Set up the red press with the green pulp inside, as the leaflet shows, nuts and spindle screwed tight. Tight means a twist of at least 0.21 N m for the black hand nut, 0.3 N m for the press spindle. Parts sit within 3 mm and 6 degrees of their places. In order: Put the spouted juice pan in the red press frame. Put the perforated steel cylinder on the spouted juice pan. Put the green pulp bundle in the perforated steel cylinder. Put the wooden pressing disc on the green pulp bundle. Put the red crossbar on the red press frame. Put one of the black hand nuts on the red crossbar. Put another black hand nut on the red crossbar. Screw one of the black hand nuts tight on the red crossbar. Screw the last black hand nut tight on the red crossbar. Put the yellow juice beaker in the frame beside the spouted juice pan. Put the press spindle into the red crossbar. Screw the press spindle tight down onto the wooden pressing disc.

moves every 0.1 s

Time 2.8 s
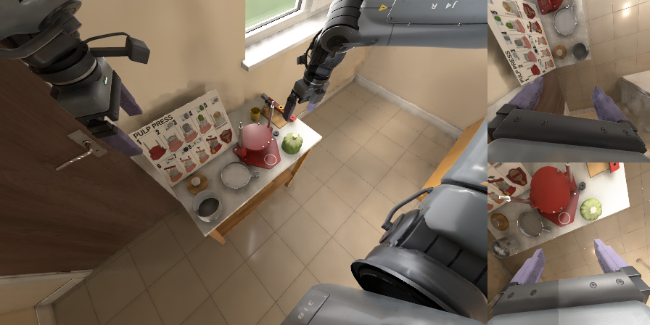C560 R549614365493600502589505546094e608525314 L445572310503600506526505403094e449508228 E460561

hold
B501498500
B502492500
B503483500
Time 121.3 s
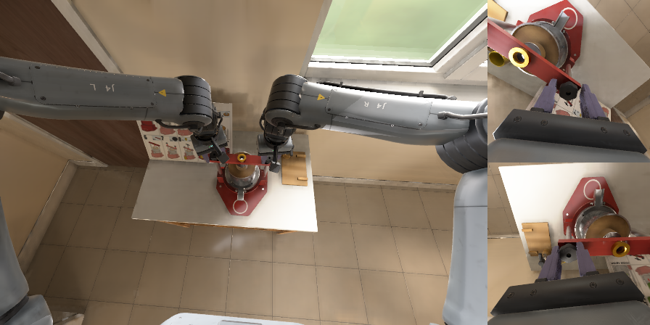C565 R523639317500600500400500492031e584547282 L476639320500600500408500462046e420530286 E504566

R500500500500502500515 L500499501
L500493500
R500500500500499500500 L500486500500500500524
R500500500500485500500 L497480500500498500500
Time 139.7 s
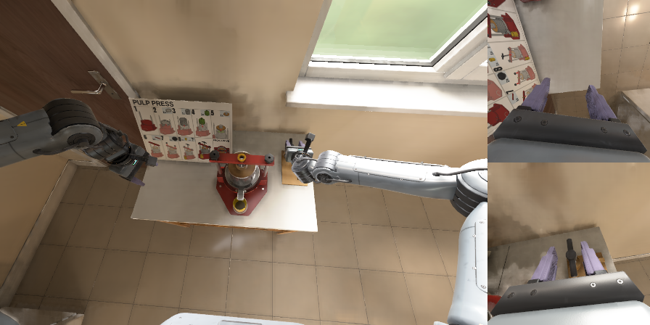C565 R556667350506559581600500492046e611574271 L416646306500600500463500407070e369549258 E504566

R501525511e494522501
R500520506e496517500
R500514503e496510501
R500506502
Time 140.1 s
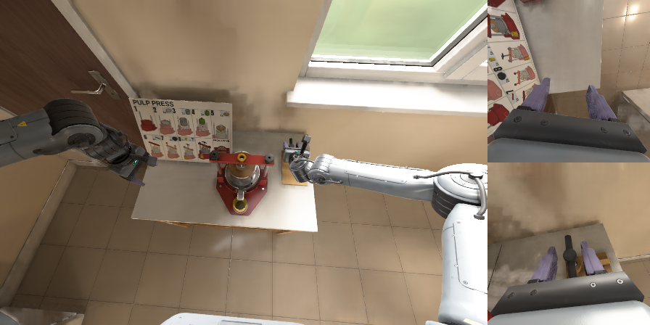C565 R556675353506559581600500493046e609582272 L416646306500600500463500407070e369549258 E504566

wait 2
R500500500500500500460
R500500500500500500460
R500500500500500500460
hold
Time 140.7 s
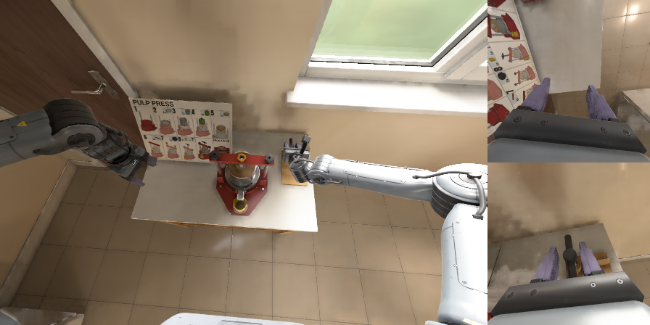C565 R556675353506559581600500493034e609582272 L416646306500600500463500407070e369549258 E504566

R500500500500500500466
hold
hold
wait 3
R500493500
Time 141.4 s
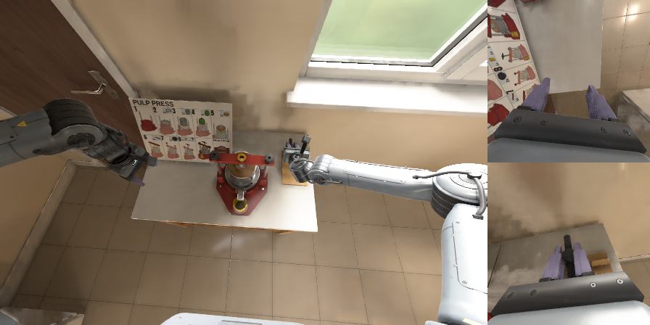C565 R556675353506559581600500493023e609582272 L416646306500600500463500407070e369549258 E504566

R500484500
R501470501500499500500
R499458500500498500500
R495452498500496500500
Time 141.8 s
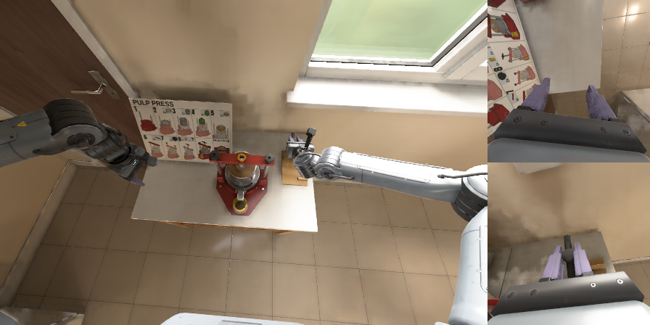C565 R555660352504559581600500495023e614576269 L416646306500600500463500407070e369549257 E504566

R489452496500493500500
R483454494500492500500e509477494
R479455492500491500500e505476495
R475457490500491500500e502478497
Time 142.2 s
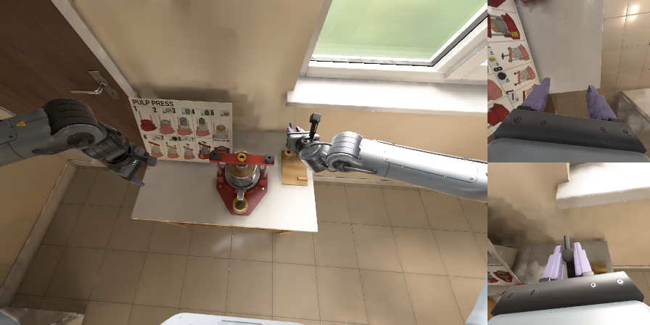C565 R547639349493559581600500508023e618565266 L416645306500600500463500407070e369548257 E504566

R471460487500492500500
R468463485500492500500
R466465484500491500500
R464468483500491500500
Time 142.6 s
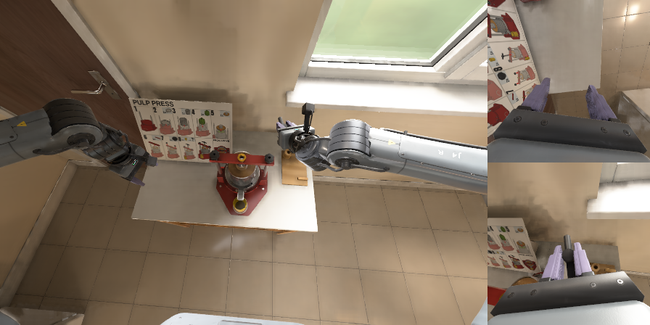C565 R533623342483559579598500521023e617558267 L416646306500600500463500407070e369549258 E504566

R463471481500491500500e485482510
R461475479500491500500e481482512
R459479477500492500500e479484512
R458485475500492500500e475486514
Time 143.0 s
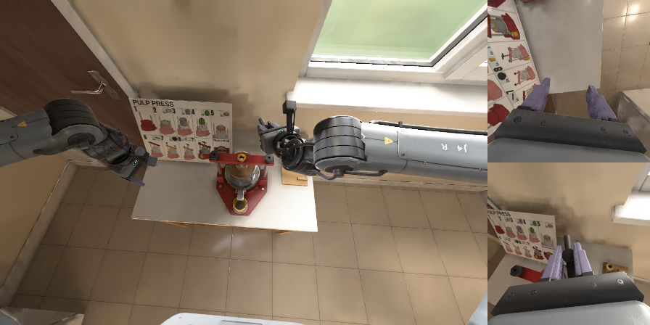C565 R515612332472559576594500534023e609551272 L416646306500600500463500407070e369549258 E504566

R459490475500492500500e475488513
R464496477500493500500
R471501480500495500500
R480503485500496500500
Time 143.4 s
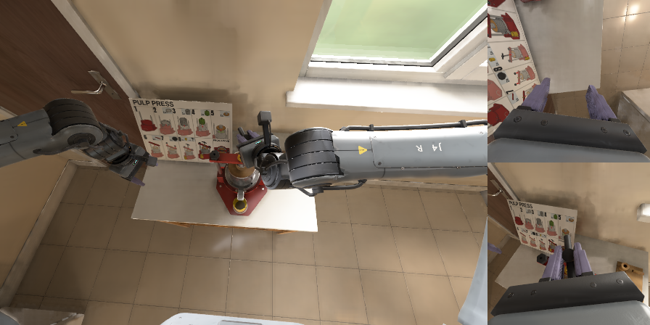C565 R500612322465559573590500543023e597547277 L416646306500600500463500407070e369549258 E504566

R488502491
R495501497500499500500
hold
hold
hold
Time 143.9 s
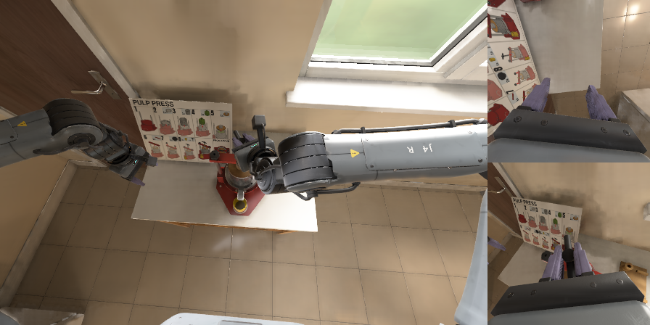C565 R498612321464559573590500544023e595547279 L416646306500600500463500407070e369549258 E504566

hold
R500501500
R500503500
R500505500
R500508500
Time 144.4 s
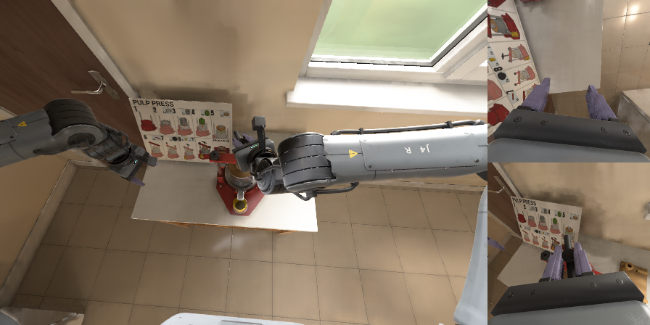C565 R498613321464559573590500544023e595548279 L416646306500600500463500407070e369549258 E504566

R500510500
R500509500
R501505500
hold
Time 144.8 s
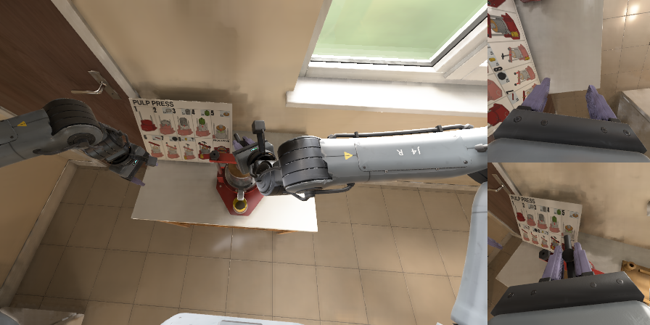C565 R498616321464559573590500544023e595551279 L416646306500600500463500407070e369549258 E504566

hold
R501503500499508499500
R502503500499515499500e455488514
R502503500500518500500e446481512
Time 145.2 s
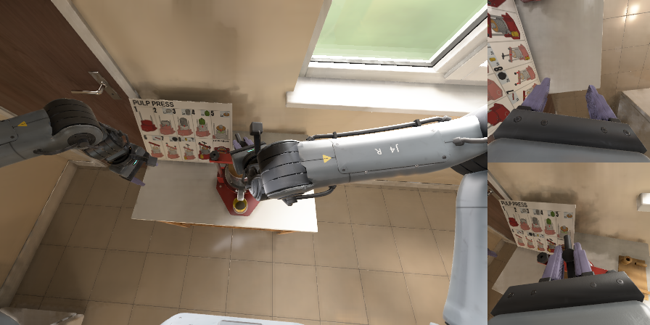C565 R499617321475559577595500530023e587548282 L416646306500600500463500407070e369549257 E504566

R502503500500518500500e442477507
R502503500500518500500e441474501
R502503500499519500500e440470494
R502503500499519500500e441469487
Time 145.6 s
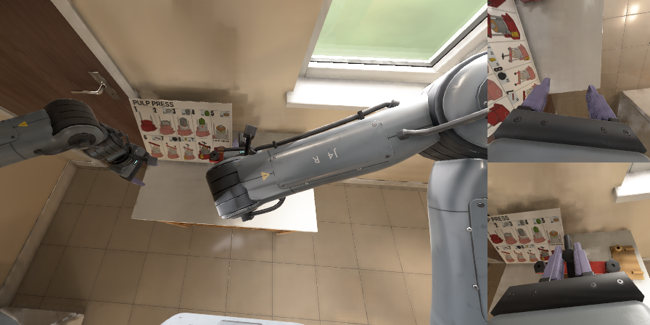C565 R500617321497559581600501503023e561536282 L416646306500600500463500407070e369549258 E504566

R502503500500518499540e448474485
R502503500500511500540e468486489
R501503500500504500540
R501501500500501499540
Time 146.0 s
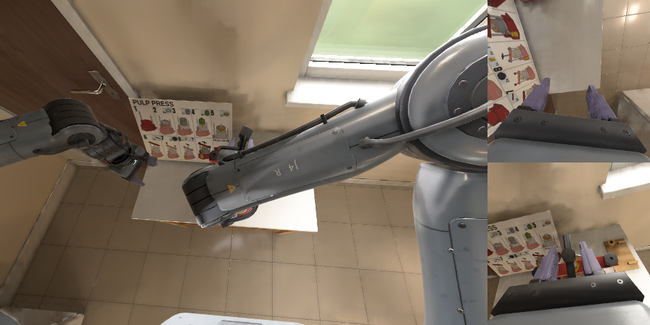C565 R500617321508559581599500490050e547529278 L416646306500600500463500407070e369548258 E504566

R500499500500500500540
R500499500500500500537
R500500500
hold
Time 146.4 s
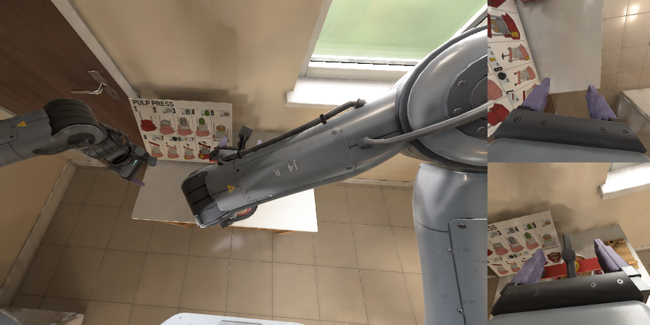C565 R500617321508559581599500490094e547529278 L416646306500600500463500407070e369548258 E504566

hold
hold
R500500500499500500500
R500501500493500501500e511493498
R501502499486500502500e518486495
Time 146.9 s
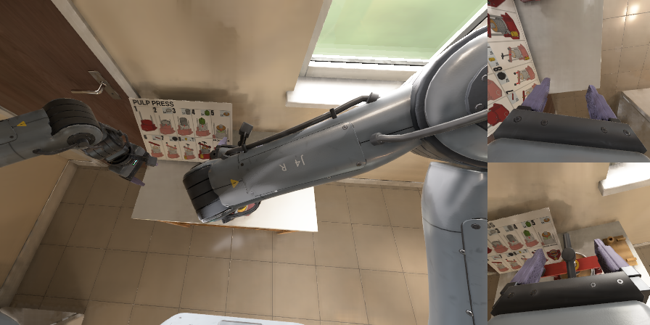C565 R500617321508565576599500490094e549527278 L416645306500600500463500407070e369548258 E504566

R501501499483500502500e520484494
R499502499482500502500e518488495
R499502498482500502500
R500501498482500502500
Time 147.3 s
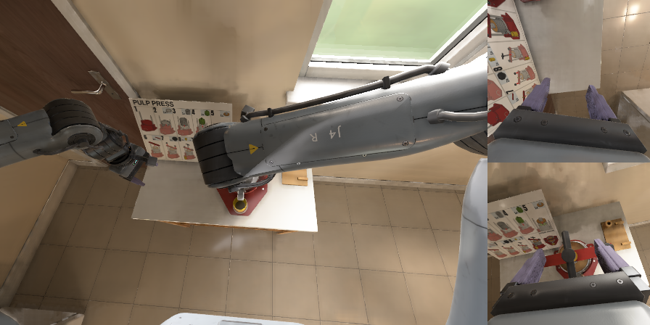C565 R500618321506583556599500489094e557523276 L416646306500600500463500407070e369549258 E504566

R500500498483499502500
R499500498483499502500
R499501498483500502500
R499501498483500502500e504504502
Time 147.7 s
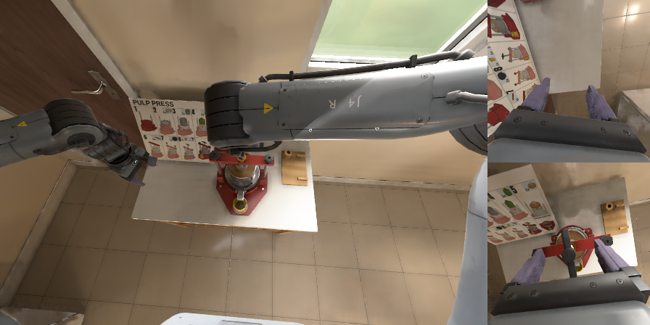C565 R500618320503595532600500490094e563525277 L416646306500600500463500407070e369549258 E504566

R500500498482500502500
R500500498483501501500
R500500497483501501500
R498499495484500502500
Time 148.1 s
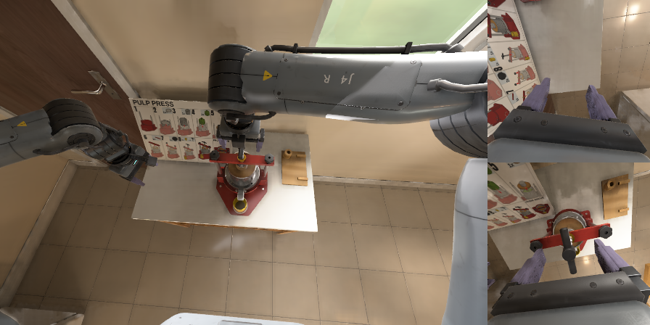C565 R500618318501600506599500489094e562528279 L416646306500600500463500407070e369548258 E504566

R489499487490498501500
R479500479497496500500
R474500479500496500500
R475500485500496500500
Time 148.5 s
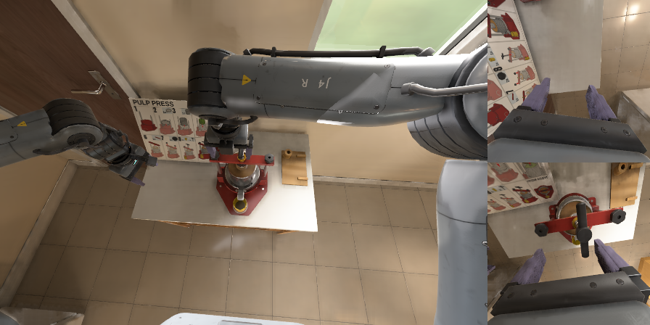C565 R490618311500600500600500495094e556529279 L416646306500600500463500407070e369548258 E504566

R475500493500496500500
R474501500500495500500
R474501508500495501500
R478500516500496501500
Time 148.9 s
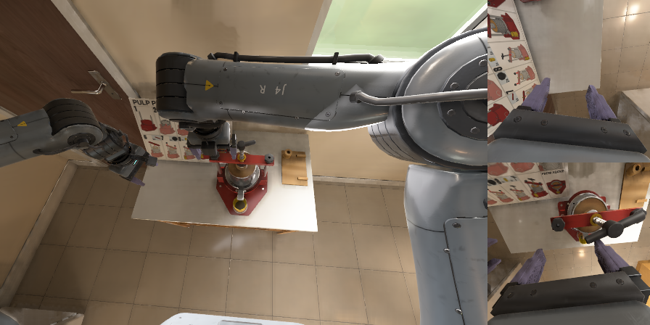C565 R480618312500600500600500502094e546530278 L416646306500600500463500407070e369548258 E504566

R487500522500496500500
R495500525501495500500
R503500525501495500500
R512501523500496500500
